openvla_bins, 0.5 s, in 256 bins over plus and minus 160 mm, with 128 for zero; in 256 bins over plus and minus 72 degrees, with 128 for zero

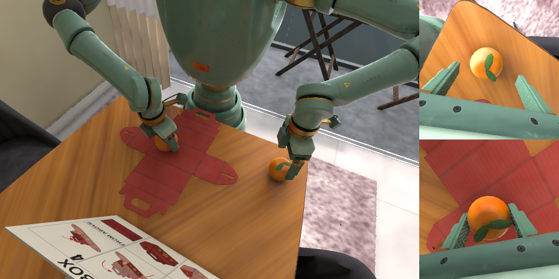R -128 2 772, 11 50 86, 70 58 -43, 63. L 209 55 710, -6 64 76, -1 76 -65, 96. Camera 1386, 6 -64 -77

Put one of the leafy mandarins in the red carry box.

121 136 137 128 128 128 141 126 152 160 128 129 129 222
